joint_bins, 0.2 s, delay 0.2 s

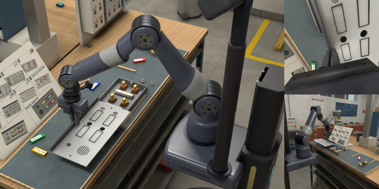R joints -26 43 76 0 60 115, 519 222 89, 1 0 -100, -100 -1 -1, 8. Torso joints 542. Base. Camera -330 1218 1293, 37 -67 -64, -88 -47 -2

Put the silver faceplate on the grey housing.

146 121 140 128 123 110 0 128 128 128 128
